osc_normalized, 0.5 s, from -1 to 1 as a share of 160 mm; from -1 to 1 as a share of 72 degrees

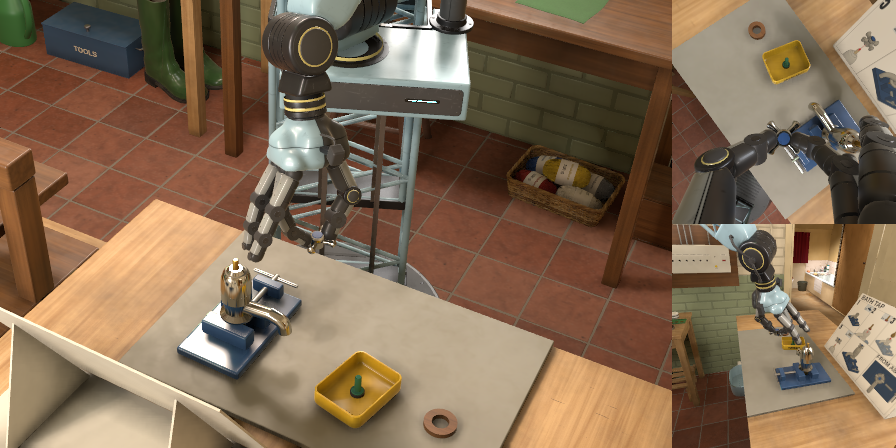R 643 -18 182, 32 13 -94, 45 -89 3, 15, tips 0 -21 175, 30 105 172, 0 18 177, -30 94 177. Base. Camera 1825 45 1144, -78 -2 -63, -6 100 4

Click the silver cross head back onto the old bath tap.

[0.236, -0.573, 0.146, -0.011, -0.006, -0.091, 0.99, 0.000, 0.000, 0.000, 0.000, 0.001, 0.002, 0.000, 0.000, 0.000, 0.000, 0.000, 0.000, 0.000, 0.000, 0.000]
